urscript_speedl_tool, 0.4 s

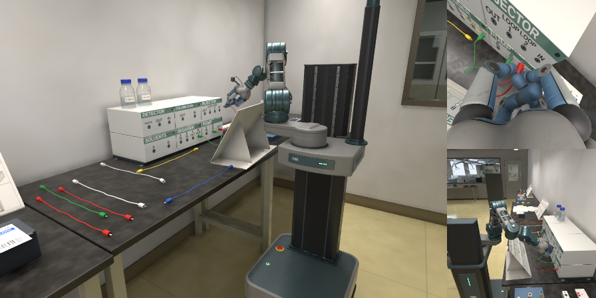R 31 233 1690, -68 72 15, 47 27 84, 0, tips 0 -26 160, 6 0 151, 0 -12 139, 23 0 98. Base. Camera 1250, -1 29 96, 100 2 0

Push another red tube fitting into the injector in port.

speedl(in_tool([0.008, 0.064, 0.073, -0.11, 0.04, 0.12]), a=5)
rq_move(254)
set_thumb([0.000, 0.000, 0.000])
set_index([0.000, 0.000, 0.000])
set_middle([0.000, 0.000, 0.000])
set_ring([0.000, 0.000, 0.000])
set_base([0.000, 0.000, 0.000])
